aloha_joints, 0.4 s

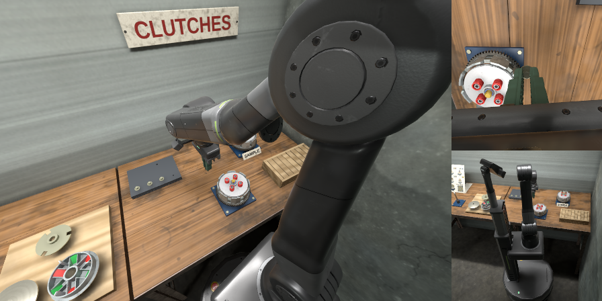R joints -95 21 96 0 63 -80, 86 413 1001, 0 1 -100, 9 100 1, 9. Torso joints 432. Base. Head 50 45. Camera -119 64 1476, 46 54 -71, 77 -64 0
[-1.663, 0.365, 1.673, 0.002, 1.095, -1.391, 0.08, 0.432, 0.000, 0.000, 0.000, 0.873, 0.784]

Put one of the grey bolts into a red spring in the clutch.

[-1.517, 0.192, 1.866, 0.003, 1.079, -2.303, 0.00, 0.432, 0.000, 0.000, 0.000, 0.873, 0.783]
